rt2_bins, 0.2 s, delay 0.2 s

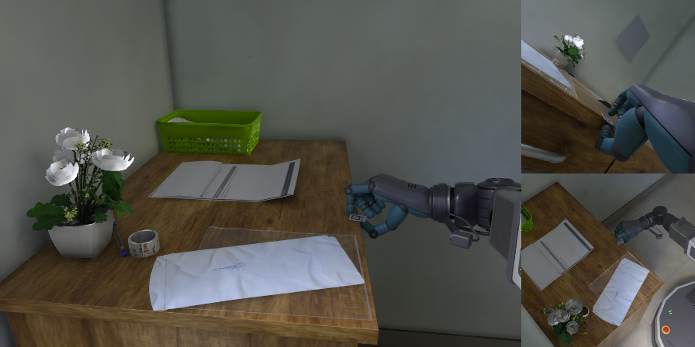R 205 -593 742, 68 -21 -71, 68 -21 71, 6, tips 17 30 104, 18 65 105, 6 36 87, -9 31 78, -18 32 70. Camera 269 68 1082, 14 -92 -36, -99 -14 -2

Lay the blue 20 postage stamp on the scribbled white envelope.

0 127 128 129 128 128 128 243 128 128 128 128 128 128 128 128 128 128 128 128 128 128 128
